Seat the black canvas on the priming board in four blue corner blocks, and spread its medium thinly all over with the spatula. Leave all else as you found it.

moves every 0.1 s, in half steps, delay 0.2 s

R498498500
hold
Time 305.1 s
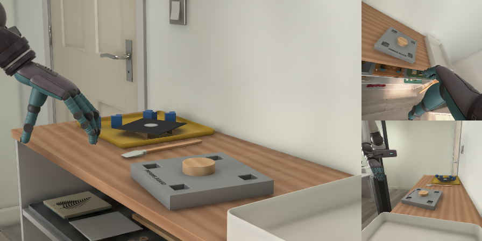C512 R444561505500600500600500509096t515488623i521606624m504606625r487607622l472604602e402423507

Ri501500500r500489501l500498501
Ri502500500m501500500r500458494l502476507
Rm502500500r502436467l506446496
Rm502500500r503447447l507438468
Ri501500500r502475452l504460454
hold
Rl501500485
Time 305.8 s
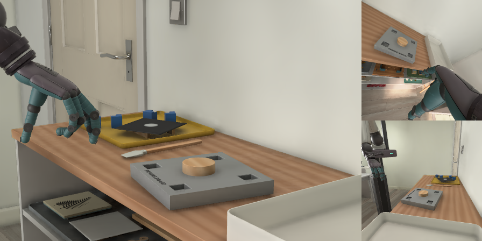C512 R444561505500600500600500509096t515488623i523606624m506606625r490540582l478542588e402423507

Rr500500498l501500497
Rl501500498
Re494500501
R498498500l500500498e488502503
Rl500500498e480504504
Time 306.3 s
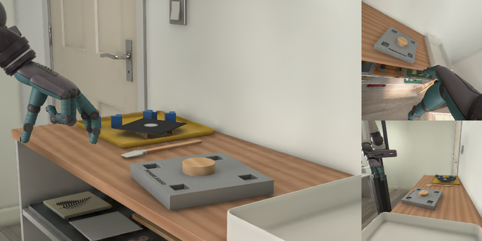C512 R445561505500600500600500509096t515488623i524605624m506606625r490540567l479539562e402423507

Re472504505
Re466506505
Re460508506
Re454510506
Re448514507
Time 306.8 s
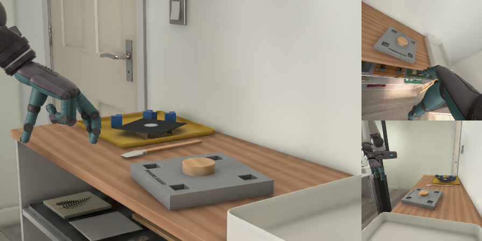C512 R445561505500600500600500509096t515488623i524605624m506606625r490540567l478539560e397424508

Re444516507
Re442518508
Re442520508
Re442522508
Re442524508
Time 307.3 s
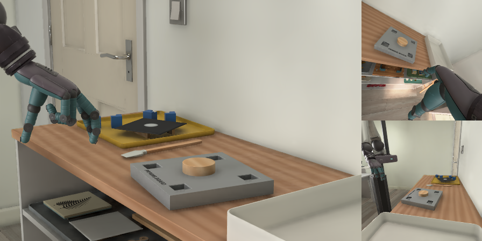C512 R445561505500600500600500509096t515488623i524605624m506606625r490540567l478539560e387427510

Re449524509
Re457524512
R496500500e467520515
Re475518514
hold
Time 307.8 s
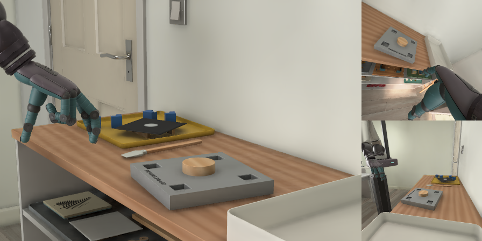C512 R444561505500600500600500509096t515488623i524605624m506606625r490540567l478539560e377432512

Re491510509
hold
R500500500
hold
hold
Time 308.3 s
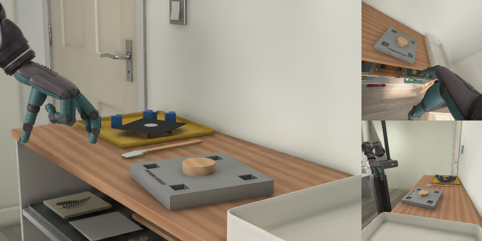C512 R444561505500600500600500509096t515488623i524605624m506606625r490540567l478539560e375433514

hold
R498502524t500505501i500493501m500494500
R499504550t500512501i500485501m500488500
R499506589500498500500t500512501i500486501m500488500
R497508617t500513500i500489500m500488500
R497510639500498500500t500512500i500489500m500488500
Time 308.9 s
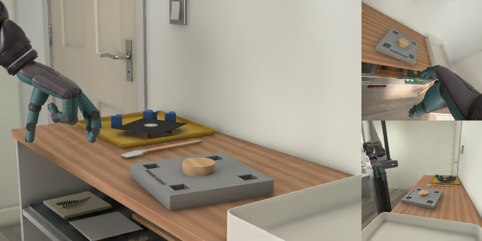C512 R445561511500600500600500509081t515498624i524592626m506596625r490540567l478539560e376433516

R496512647500498500500t500513500i500489500m500488500
R497512651t500513500i500489500m500488500
R497512653500498500500t500504500i500499500m500499500r500500499
R497510653t501514499i500494499m500494499r500501498l501500498
R497510655t500503500i500498500m500496500r500501500l501500499
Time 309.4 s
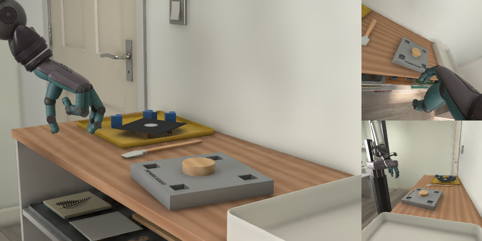C512 R445564539500600500599500511049t515515624i524578626m506580625r490540566l478539560e383432536

R497510655500498498500i500497500
R497512655t500504500i500496500m500497500r500500501
R497510655500496498500t500498500i500499500m500499500
R497512655
R497510657502496500500i500502500
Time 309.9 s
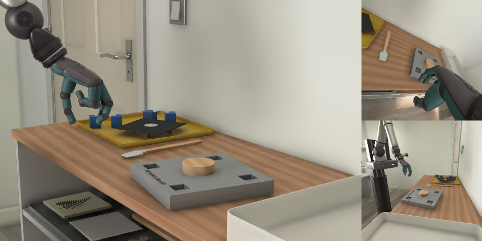C512 R446566569500600499599500512038t515521624i524574625m506576625r490540566l479539559e383434562

R495510657
R495510657
R495510655
R497510655500496498500
R497510655
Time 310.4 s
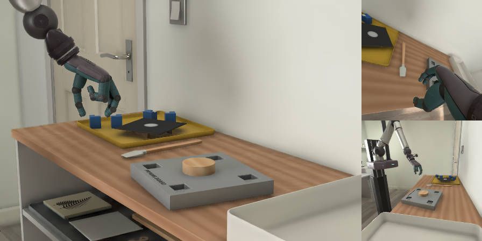C512 R447569599499600500599501513043t515518624i524576625m506576625r490540566l479539559e374442587

R497510655
R495510653502496500500
R495510653
R497510653
R497510653
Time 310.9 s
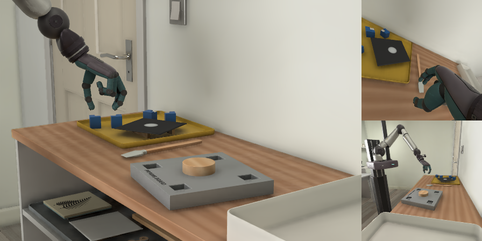C512 R448571630499600500599501515043t515518624i524576625m506576625r490540566l479539559e361456608

R497510653500498498500
R495510653500496498500
R495510653
R497510651
R496512649502498500500
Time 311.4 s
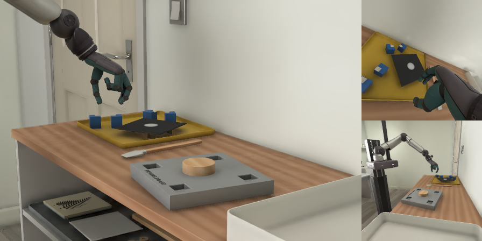C512 R448573660500600499599500517043t515518624i524576625m506576625r490540566l479539559e353475621

R497522637502498500500
R497530617
R498540581
R496544547502498500500
R496534520
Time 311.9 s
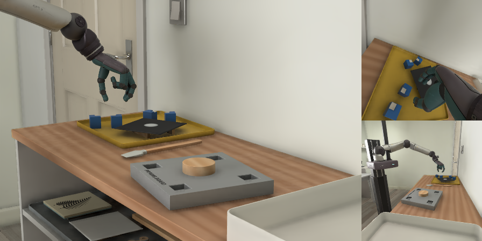C512 R449578686500600500598500518043t515518624i524576625m506576625r490540566l479539559e357494627

hold
hold
hold
hold
hold
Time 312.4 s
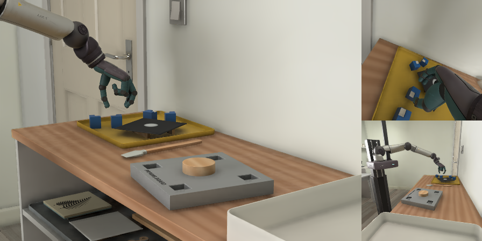C512 R449583689500600500598500519043t515518624i524576625m506576625r490540566l479539559e359498628

hold
R498496496
R497496494
hold
R498496496
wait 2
R495510494
R495524492
R493538493
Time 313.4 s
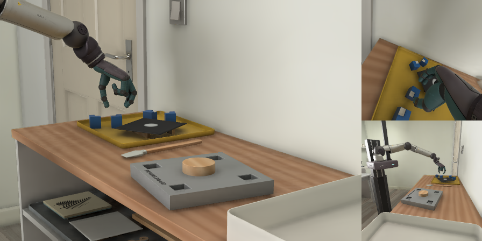C512 R449582689500600500598500519043t515518624i524576625m506576625r490540566l479539559e358498628

R495540494
R498538496
R498534496
R498522496
R498512496
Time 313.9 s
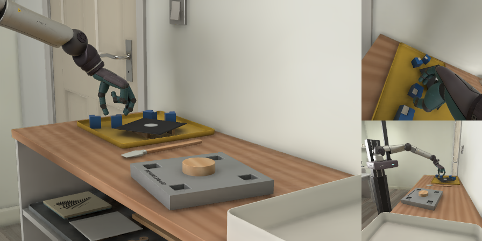C512 R448590688500600500598500519043t515518624i524576625m506576625r490540566l479539559e359502628

hold
Rt500506500i500494500m500494500
Rt500502500i500499500m500499500
Rt500511499i500495500m500495499r500500498l500500499
Rt500504500i500495500m500495500r500499500l500500501
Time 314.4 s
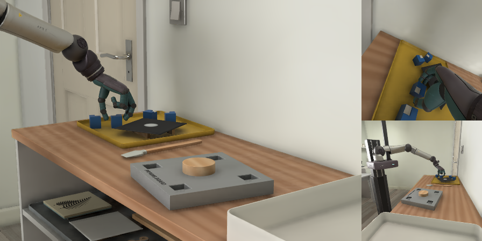C512 R448592688500600500598500519038t515520624i524573625m506573625r490540566l479539559e359503628

Ri500495500m500495500r500500501
Rt500497501i500498500m500499501r500500501l500500501
Rt501509498i500497499m500498499r500501499l500500499
Rt502519495i499493498m500494497r500500497l501500497
Rt502526492i499490497m500490496
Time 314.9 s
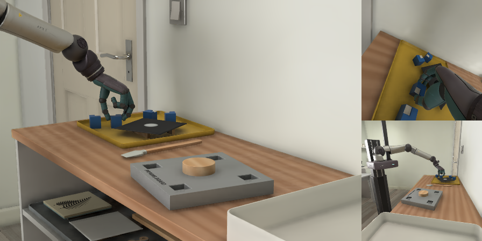C512 R448592688500600500598500519031t515523625i524569626m506569626r490540566l479539560e359503628

Ri498489497r500500497l501501497
Ri498487497m500488496r500500497l501500497
Rr500500497
Rr500500497l500500498
Rt502524492r500500497l500500498
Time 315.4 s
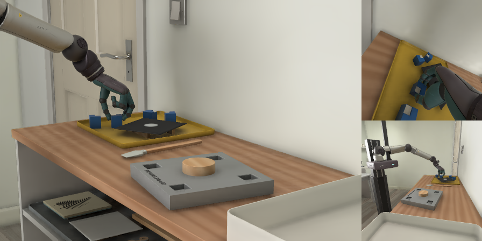C512 R448592688500600500598500519026t515527624i523569625m506569625r490540562l479539556e359503628

hold
R498494498r500501497l500501498
R498474498
R500450496
R505422487
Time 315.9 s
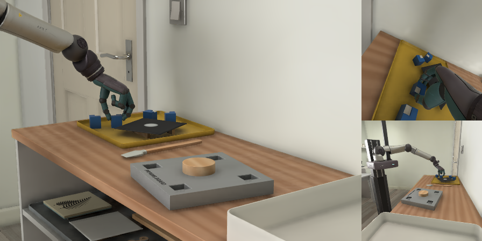C512 R448592688500600500598500519026t515527624i523568625m506569625r490540558l479540553e359502628

R514406475500498500500r499501499l500501499
R531412445
R550432417498496500500
R566460391498496500500r500502499
R575480378500494500500
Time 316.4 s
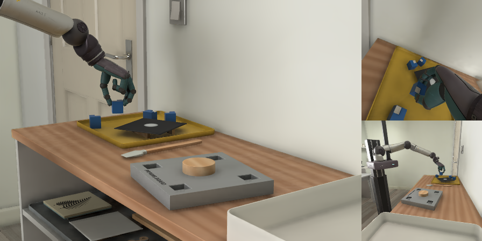C512 R451577683500600500598500519026t515527624i523568625m506569625r490542556l478541551e359489626

R578492370500494500500
R578496368500494500500
R578498368500494500500
R578498368500494500500
R580498368500494500500
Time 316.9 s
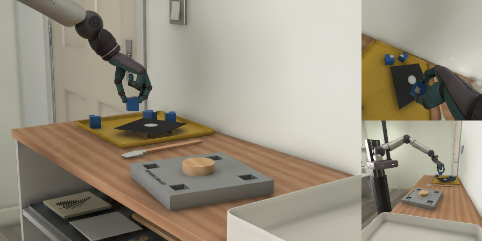C512 R465574660500600500597500523026t515527624i523568625m506569625r490543556l478541551e372474617

R580498368500494500500
R580496368500494500500
R580496368500494500500
R580496368500494500500
R580496370500494498500
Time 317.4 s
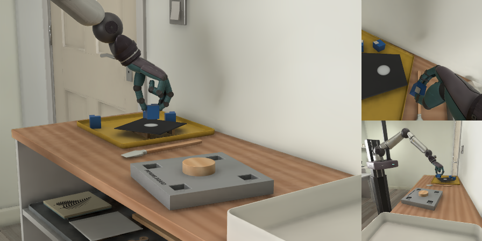C512 R480574634499600500596501527026t515527624i523568625m506569625r490543556l478541551e393464600

R580498370500494498500
R578498370502494500500
R580498368502494500500
R580498368502494500500e572512376
R580496368500494500500
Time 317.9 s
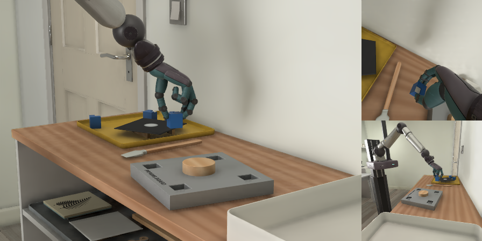C512 R496574608500600500595501531026t515527624i523568625m506569625r490543556l478541551e411461576

R578498368500494500500
R578496368500494500500
R580498368502494500500
R580498368502494498500
R580498368502494498500
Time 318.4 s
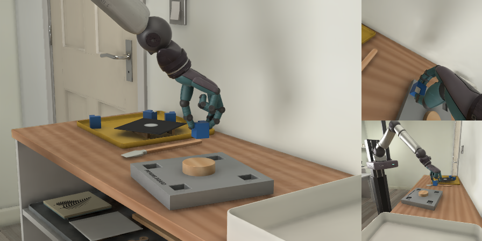C512 R511574582499600500594501535026t515527624i523568625m506569625r490543556l478541551e421466553

R580498368500494498500
R578502370500494500500i499487497m499489497l500501500
R567516385500494500500
R553534406
R534546438
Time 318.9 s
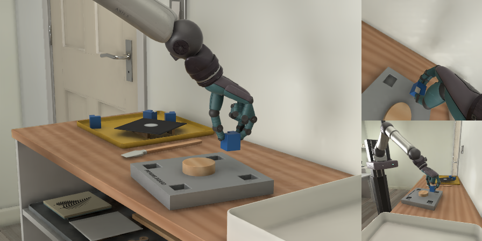C512 R527574557500600500592500539026t515527624i523568626m506569625r490543556l478542551e428478535

R519550466
R507536485
hold
hold
Rt502523492i499488496m500490496
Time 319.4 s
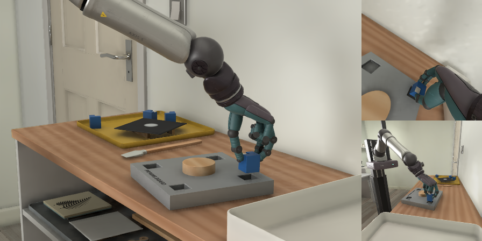C512 R532583546499600500591500541026t515527624i524568626m506569625r490543556l478542551e431488530

hold
R498500500
hold
hold
hold
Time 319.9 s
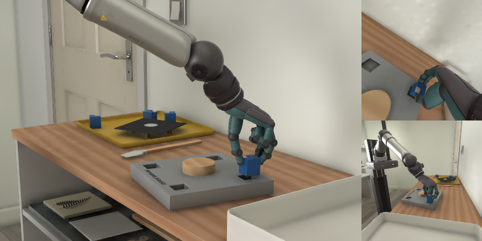C512 R533583546500600500591500540026t515527624i524569625m506569625r490543556l478542551e431489530

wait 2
R496508498500500498500
R496518496502502496500
R496528496
R498528498t502518495i499490498m499491498
R500520498500500498500t501506499i500497500m500497500
R500520498t500499500i500502500m500502500
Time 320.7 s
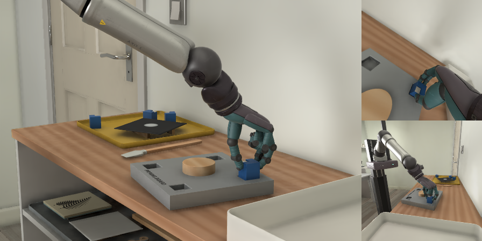C512 R532586546502600501592498540026t515527624i524568625m506568625r490543556l478542551e431490529

Rt500497500i500503500m500503500
Rt499497500i500506500m500506500
Rt499495500i500506500m500506500r500498504l501498503
Rt499495500i499503500m500503500r500499503l500499503
Rt500497500r500498507l500499504
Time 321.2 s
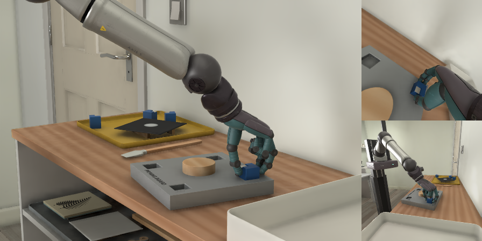C512 R533589546502600501592498540036t515522624i524574625m506574625r490543556l478542551e432492529

Rr500499504l500499502
Rr500500504l501498504
Rr500500502l501499504
Rr500500502l501499504
Rr500500502
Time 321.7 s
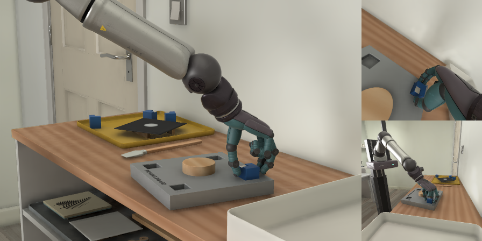C512 R533588546502600501592498540040t515519624i523574625m506575625r490541563l478539557e432492529

Rr500500502
Rr500499501
Rr500499501
hold
R496498500
R496498502
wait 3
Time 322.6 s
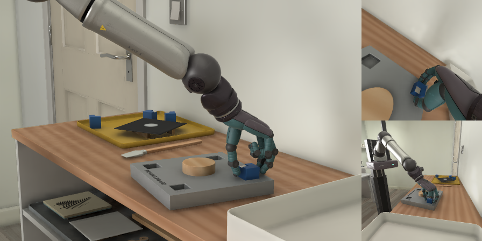C512 R532588546502600501592498540040t515519624i523574625m506575625r490540566l479539560e432491529

hold
R498478498
R496456500t500499500i500501500m500501500
R491434513
R479428532500502500500
R462446566500504500500
